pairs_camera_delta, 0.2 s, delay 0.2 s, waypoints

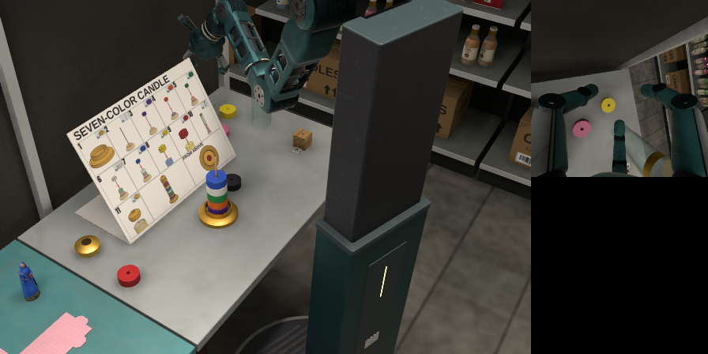R -161 -334 1831, -3 26 96, 95 -30 12, 72, tips 0 -44 153, 38 22 152, -38 22 153. Base. Camera 1114, 1 -77 -64

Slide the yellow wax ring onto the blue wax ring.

position x=+39 y=+63 z=+66 rotation rx=+0.1 ry=+4.5 rz=+1.7 grip=-1 thumb thumb_x=+0 thumb_y=+0 thumb_z=+0 index index_x=+0 index_y=+0 index_z=+0 middle middle_x=+0 middle_y=+0 middle_z=+0 | base forward=+1 left=+0 turn_left=+0.0
